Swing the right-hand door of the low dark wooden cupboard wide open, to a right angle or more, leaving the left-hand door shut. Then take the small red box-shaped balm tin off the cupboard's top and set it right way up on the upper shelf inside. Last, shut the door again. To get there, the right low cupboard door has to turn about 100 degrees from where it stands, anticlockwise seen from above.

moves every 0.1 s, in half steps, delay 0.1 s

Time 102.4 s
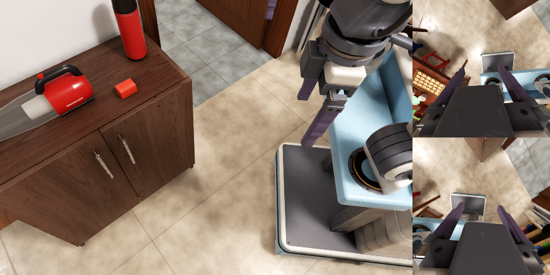C559 R541615420500600500510500599080e614552415 L540593315500600500510500599080e609552323

hold
R500502500 L500502500
R500510500e500510500 L500510500e500510500
R500520500e500522500 L500520500e500522500
R500534500e500536500 L500534500e500536500
R500546500e500546500 L500546500e500546500
R500558500e500552500 L500556500e502552500
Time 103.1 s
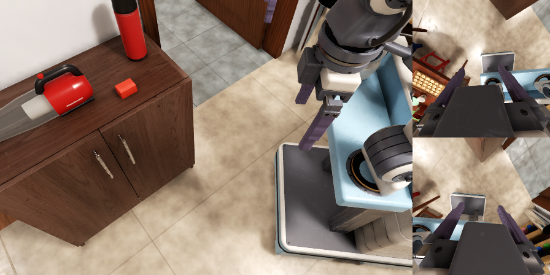C559 R541618420500600500510500599080e614554415 L540597315500600500510500599080e610554323

R500568500e500556500 L500568500e504556501
R500564500e500556500 L500564500e502556500
R500560500e500556500 L500560500e502556500
R500556500e500556500 L500556500e500556500
R500556500e500556500 L500556500e500556500
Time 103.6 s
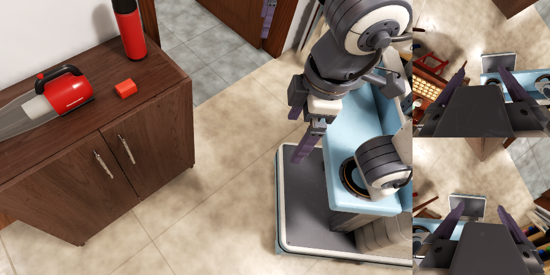C559 R541631420500600500510500599080e614565415 L540609315500600500510500600080e610565323

R500558500e500556500 L500558500e500556500
R500554500e500556500 L500556500e500556500
R500556500e500556500 L500556500e500556500
R500554500e500556500 L500554500e500556500
R500556500e500556500 L500556500e500556500
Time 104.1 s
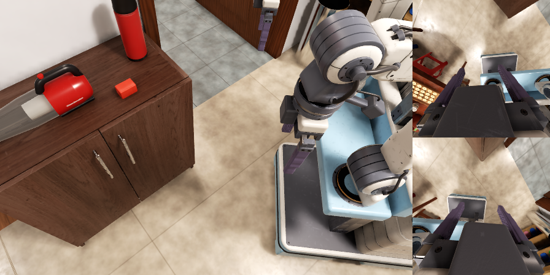C559 R541642420500600500510500599080e614576415 L540621315500600500510500599080e610576323

R500554500e500556500 L500554500e500556500
R500554500e500556500 L500556500e500556500
R500556500e500556500 L500556500e500556500
R500556500e500556500 L502556500e500556500
R500556500e500556500 L502556500e500556500
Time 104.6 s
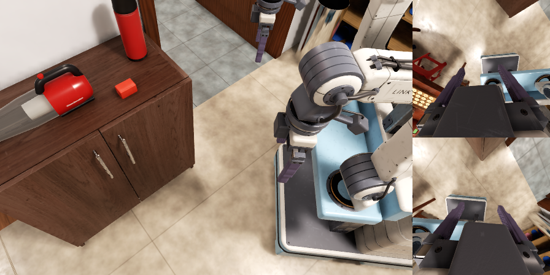C559 R541653420500600500510500599080e614587415 L540632315500600500510500599080e610587323

R500554500e500556500 L500554500e500556500
R500554500e500556500 L500554500e500556500
R500556500e500556500 L500554500e500556500
R500556500e500556500 L500554500e500556500
R502556500e500556500 L500556500e500556500
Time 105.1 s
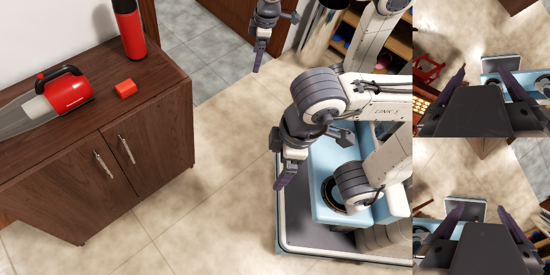C559 R541664420500600500510500599080e614598415 L540643315500600500510500600080e610598323

R502550500e500556500 L500552500e498556500
R500542500e500556500 L500544500e496556499
R500530500e500544500 L500532500e496544499
R500518500e500528500 Le498528500
hold
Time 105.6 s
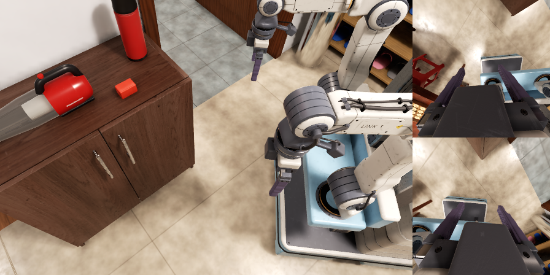C559 R541673420500600500510500599080e614609415 L540652315500600500510500599080e610609323

hold
hold
R490510492500496502460
R476520482501494504460
R451538464500486510465
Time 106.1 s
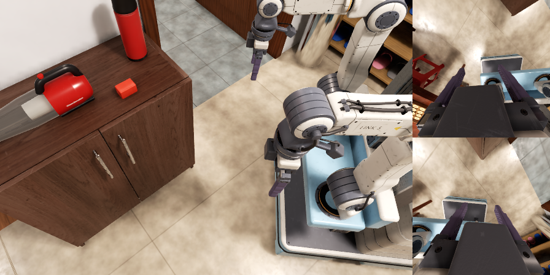C559 R541674420500600500510500600050e614611415 L540652315500600500510500599080e609611323

R430554448499482516500
R411568433497478527500
R399574425494478536500
R394576421491480542500
R392574420490484546500
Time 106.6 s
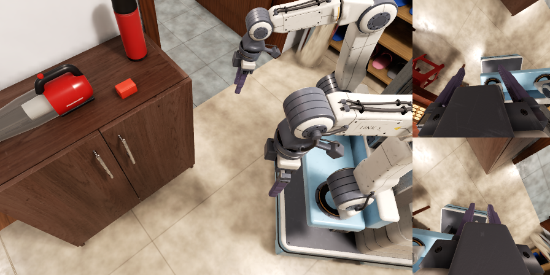C559 R525686408485599498497502600030e608611414 L540652315500600500510500599080e609611323

R394572420488486549500
R394570420488488549500
R394568421487490551500
R395568423487492551500
R395566425487494551500
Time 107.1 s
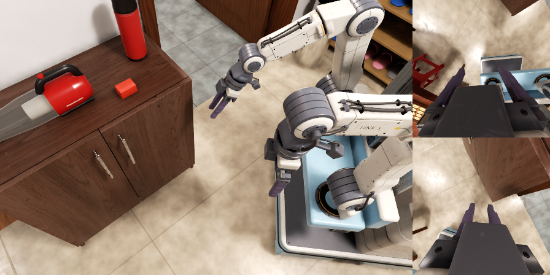C559 R504700392455589488486506599030e599613412 L540652315500600500510500599080e609611323

R395564425489496553500
R393562428493498552500
R394562430495502552500
R394560430497502553500
R394558432497504553500
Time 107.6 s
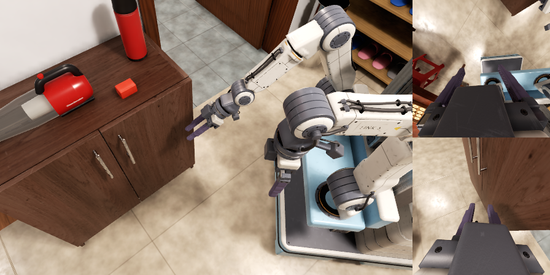C559 R483714378429568482482506598030e582619405 L540652315500600500510500599080e609611323

R395554438499506553500
R396550443499506553500
R395544450499508553500
R395538458499510553500
R393524472497514551500
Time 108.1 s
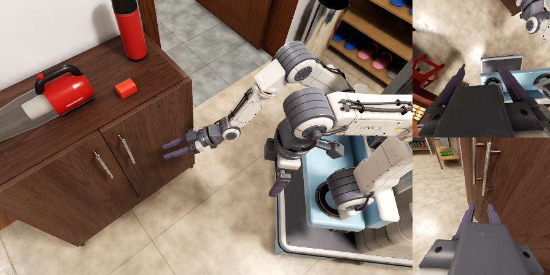C559 R462724366409539485484501599030e561637393 L540652315500600500510500599080e609611323

R394512487497514549500
R394502499496514545500
R395498505497512537500
R401498506496508525500
R415498503
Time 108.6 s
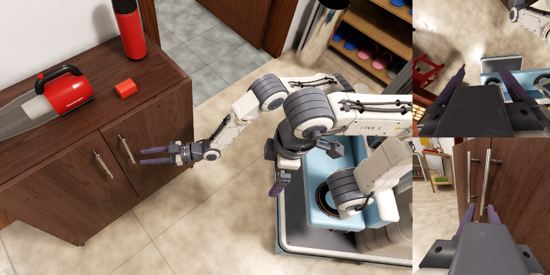C559 R441726363401509493493499600030e547661385 L540652315500600500510500599080e609611323

R437500501
R459500499
R478500502
hold
hold
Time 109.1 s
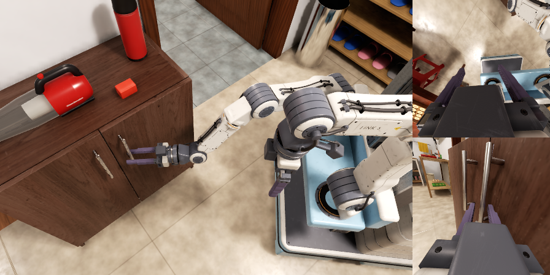C559 R431727364400506494494500600030e543671386 L540652315500600500510500599080e609611323

hold
hold
R500500500500500500470
hold
hold
R500500498
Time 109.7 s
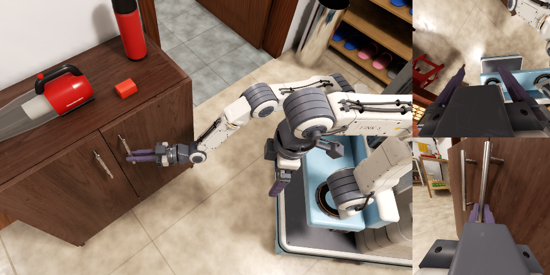C559 R430727364400506494494500600011e543671386 L540652315500600500510500599080e609611323

R501500496 L495502505500502502500
R508500490500496500500 L482504513499506504500
R522500476500490500500 L461510529498512513500
R545500457500480500500 L434514549496518521500
R570500439500468500500 L414518562493522530500
R592500426500460500500 L401520571491524538500
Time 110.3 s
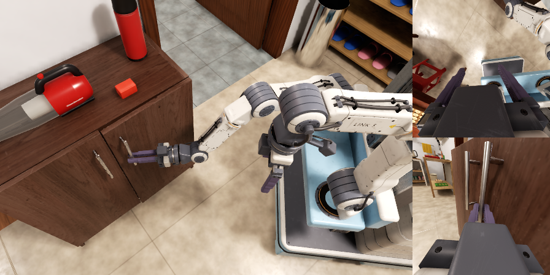C559 R433727362401505490490500600012e543670386 L535654319495600499515502599080e608611323

R606500424500456500500 L397520573489520543500
R615500428500454500500 L397520573488518547500
R620500436500452500500 L399518571490514548500
R624500443500452500500 L403516568491512550500
R628500453500452500500 L405514568493510552500
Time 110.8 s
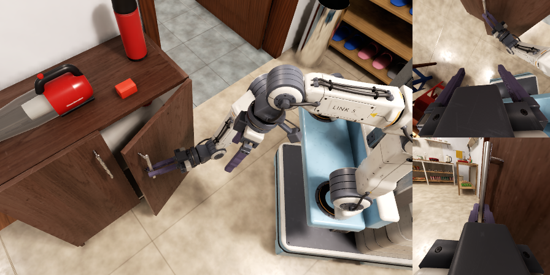C559 R453727347408505461461500592012e547660386 L515658333467594494526515595080e607611323

R631500460500452500500 L407512568495510552500
R633500470500452500500 L408510567499512553500
R634500478500452500500 L408510567501514553500
R636500488500452500500 L411510569505516550500
R637500496500452500500 L409510571509518549500
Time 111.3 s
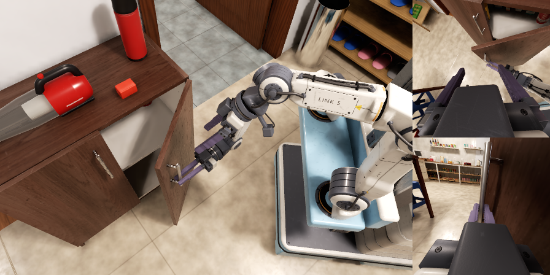C559 R479727340426505433433500574012e549654391 L496661346437577494525528593080e605611324

R637500506500452500500 L410512575514520546500
R637500514500450500500 L410512577520524541500
R634500525500450500500 L413514581523528537500
R634500533500450500500 L413514581528530530500
R632500543500452500500 L415516582531534523500
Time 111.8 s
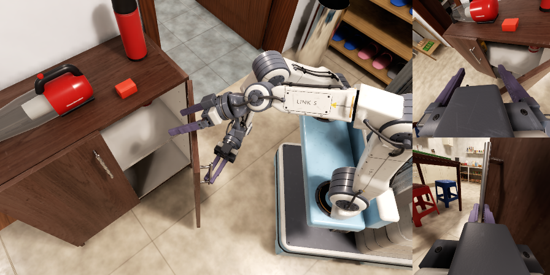C559 R506726341452505412412500548012e548651400 L478663360417554510529528592080e597612327

R629500552500452500500 L415516582531538517500
R624500559500452500500 L417516578532540510500
R620500568500452500500 L418516578531542503500
R615500577500452500500 L419518580528544497500
R611500584500452500500 L419520580523546494500
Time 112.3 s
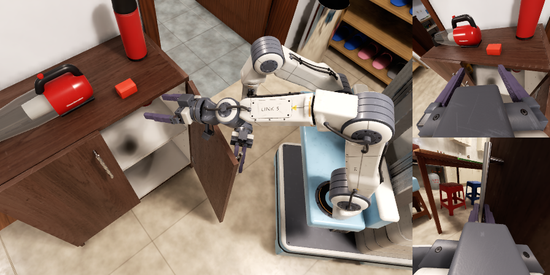C559 R532726351484505401401500516012e547650414 L461666377418539541549513586080e580616331

R601500587500454500500 L417522580519546494500
R591500589500456500500 L415524580515544495500
R573500578500462500500 L423522569509536496500
R551500558500474500500 L441518553506526499500
R528500533500484500500 L461510531504516499500
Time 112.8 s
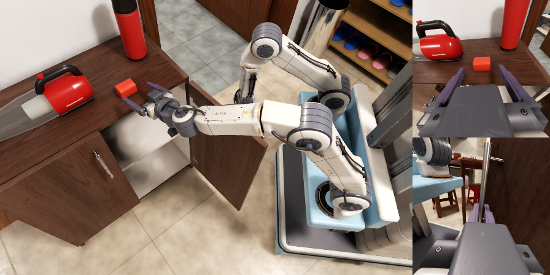C559 R551726368516505401401500484012e548650430 L445670393436535568573501568080e555630335

R515500516
hold
hold
L498500500
hold
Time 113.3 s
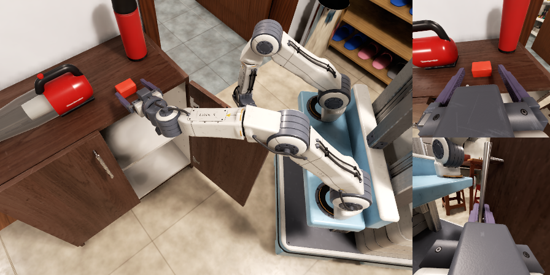C559 R554726373523505403403500477012e549650432 L440672397441534573578499563080e548637336

L498502502
L495508507
L487516517
L475532531
L467546544
L464552547
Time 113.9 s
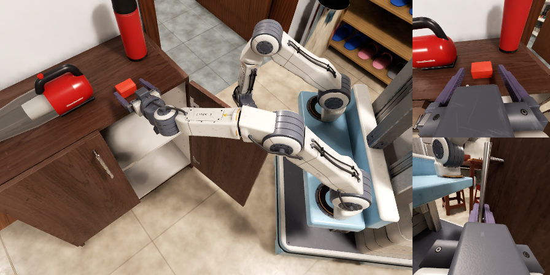C559 R554726373523505403403500477012e549650432 L437675401441534573578499563080e546640337

L467546543
L477532531
L485520521
hold
hold
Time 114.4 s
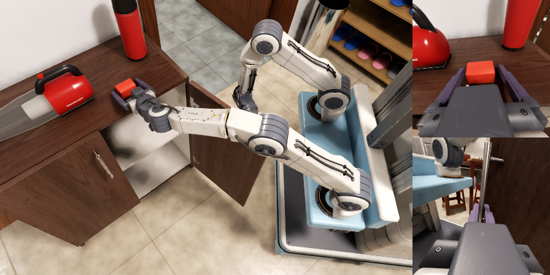C559 R554726373523505403403500477012e549650432 L432682408441534573578499563080e540649342

hold
hold
L500500500500498500460
L500500500500500500460
L500500500500500500460
L500498500500500500490
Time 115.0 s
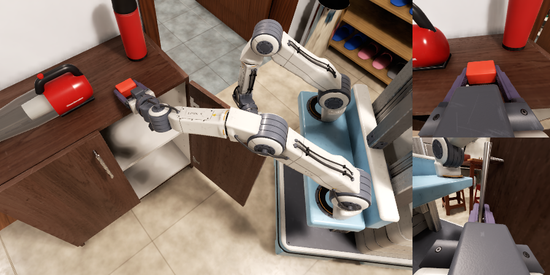C559 R554726373523505403403500477012e549650432 L432683408441534573577499563059e540650342

L500496498500500500490
L502490498500500500490
L506474491
L515454481
L531448460
L555458433
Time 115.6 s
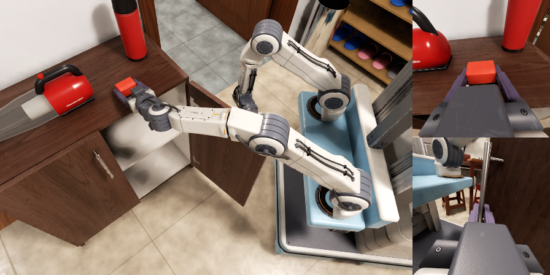C559 R554726373523505403403500477012e549650432 L433679406441534573577499563059e542646340

L573478410
L585496397
L585522397
L579554409
L563588430
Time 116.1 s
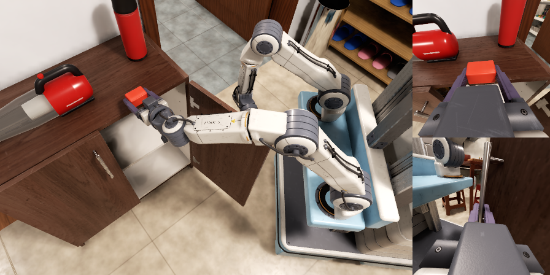C559 R555726373523505403403500477012e549650433 L446675390440534573577499563059e553632332

L541614456
L519630482
L502638502
L491640518
L483638529
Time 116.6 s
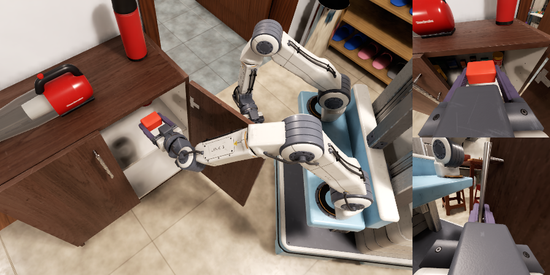C559 R555726373523505403403500477012e549650433 L454696382441534573578499563059e551633329

L476634537
L471632542
L468630546
L464628549
L463626553
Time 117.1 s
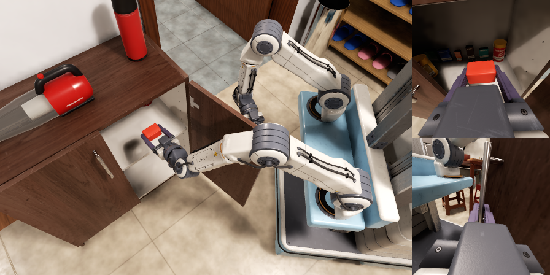C559 R554726373523505403403500477012e549650432 L449723389441534573578499563059e538650334

L461624556
L461622556
L461618554
L466602547
L474578535
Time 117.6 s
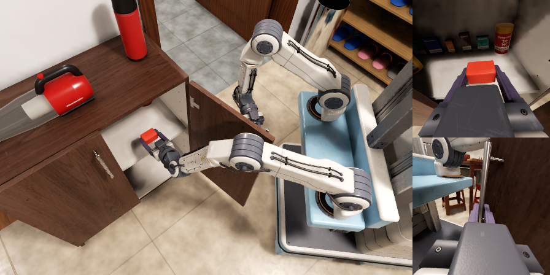C559 R554726373523505403403500477012e549650433 L441748400441534573578499563059e529674341

L484548523
hold
L497508505
hold
hold
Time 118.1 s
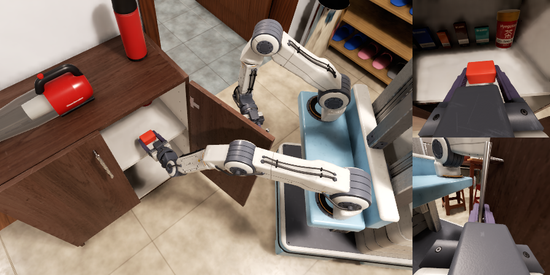C559 R554726373523506403403500477012e549650433 L438759404441534573577499563059e528688344

hold
L495506505
L490514512
L485528519
L482538524
L485542519
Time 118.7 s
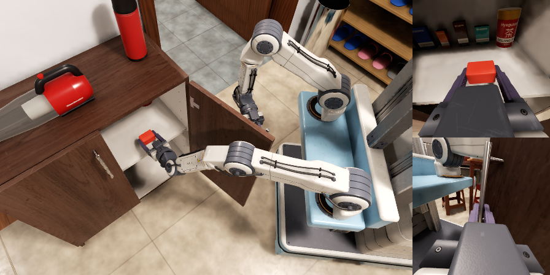C559 R554726373523506403403500477012e549650433 L436761406441534573578499563059e528691345

L488538514
L495528507
L497518505
L498510502
hold
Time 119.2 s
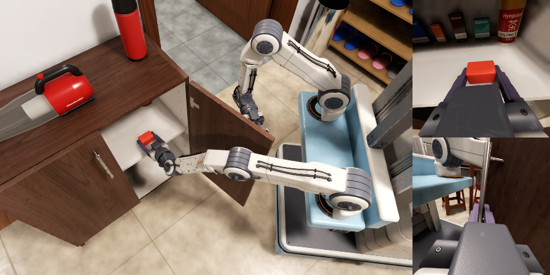C559 R554726373523506403403500477012e549650433 L434768409441534573577499563059e529702346

hold
hold
L502504500498500500521
hold
hold
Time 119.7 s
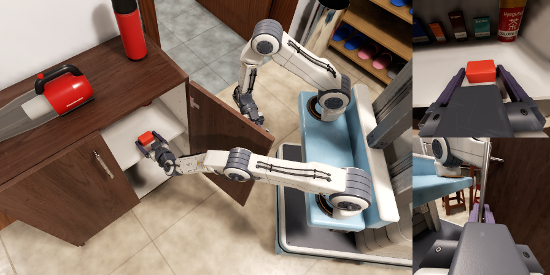C559 R554726373523506403403500477012e549650433 L434769409441535573577500563080e529703346

hold
hold
L503496495
L510492486
L525484467
L541474446
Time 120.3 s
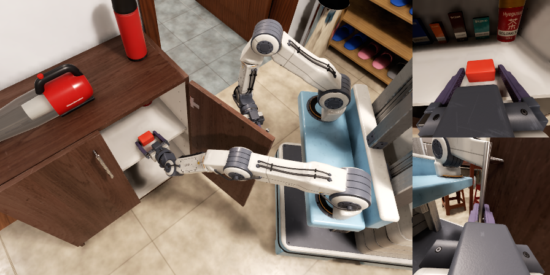C559 R554726373523506403403500477012e549650433 L435768408441535573577500563080e528701346

L555464421
L562458402500498500500
L552456385502494500500
L538456371502492500500
L510462364500488500500
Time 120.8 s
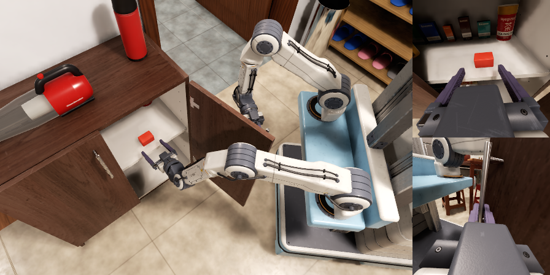C559 R555726373523505403403500477012e549650433 L445761391439534571576500565080e527682339

L483466361500486500500
L455474364500484500500
L434480370500484500500
L420484374500484500500
L413490378500484500500
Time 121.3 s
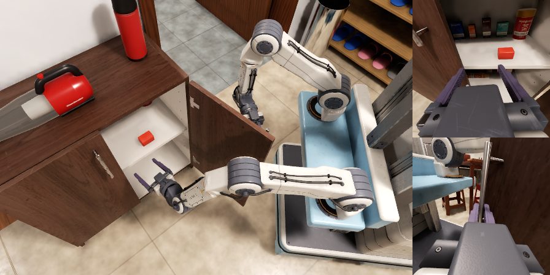C559 R555726373523505403403500477012e549650433 L439755364432534565569500572080e527674324

L411490378500484500500
L411490380500484500500
L414490385500484500500
L420492395500486500500
L438494418
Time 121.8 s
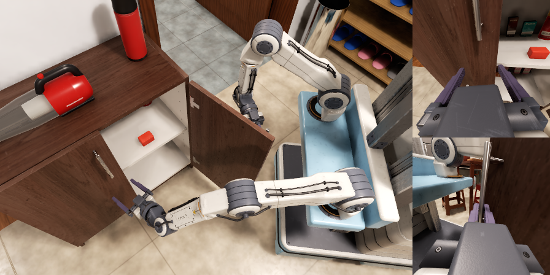C559 R555726373523505403403500477012e549650433 L422753340426534558562500579080e526684312

L457494441
L476496468
hold
hold
L500498500500498500500
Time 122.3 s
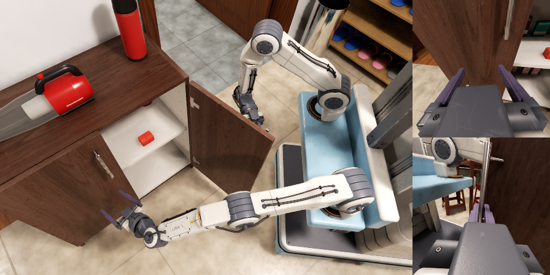C559 R554726373523505403403500477012e549650433 L415752331424534556559500581080e526696307

hold
hold
hold
hold
R494500487500504500500 L500500500
R483500473500512500500
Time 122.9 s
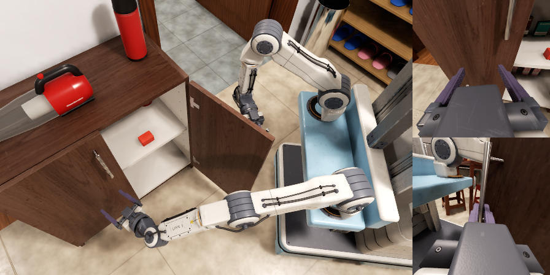C559 R554726373523505403403500477012e549650433 L415752331424534555559500581080e526695308

R460500448500522500500
R441500429500532500500
R420500415500542500500
R404500410500546500500
R395500413500548500500
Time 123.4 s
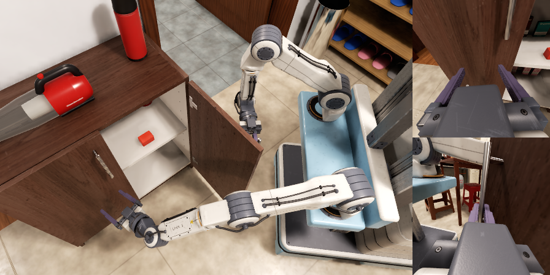C559 R544726361504505400400500496012e548650426 L415752331424534555559500581080e526695308

R388500419500548500500
R383500426500548500500
R378500435500550500500
R372500444500550500500
R369500450500550500500
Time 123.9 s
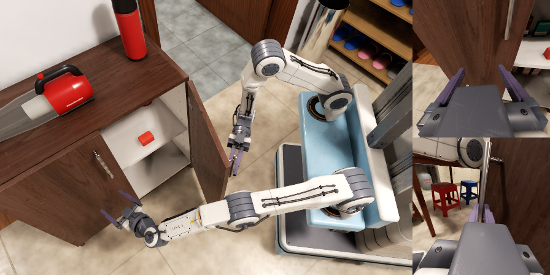C559 R521726346470505405404500530012e547650409 L415752331424534555559500581080e526695308

R365500461500550500500
R364500470500550500500
R362500480500550500500
R362500488500550500500
R362500499500550500500
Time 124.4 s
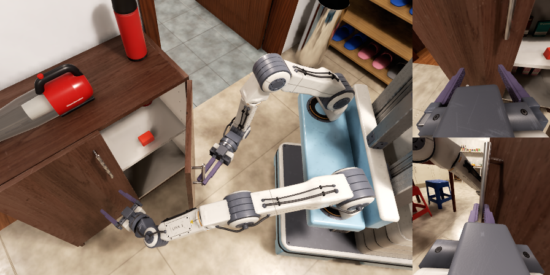C559 R495726340440505420420500560012e549651396 L415752331424534555559500581080e526695308

R361500507500550500500
R361500517500548500500
R363500527500548500500
R366500536500548500500
R370500544500550500500
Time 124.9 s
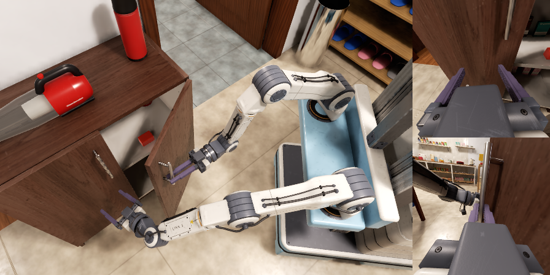C559 R467726342417505445445500583012e548655389 L415752331424534555559500581080e526695308

R373500553500550500500
R377500563500550500500
R383500570500550500500
R391500574500548500500
R410500567500540500500
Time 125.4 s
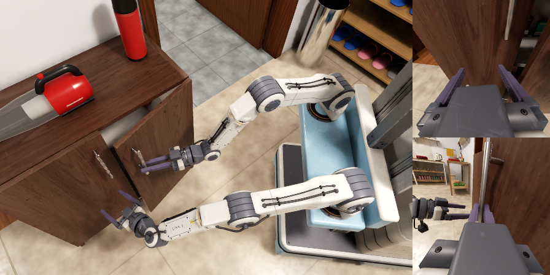C559 R442726354403506476476500597012e546664386 L415752331424534555559500581080e526695308

R431500557500532500500
R456500538500522500500
R474500523
R488500510500506500500
R494500503
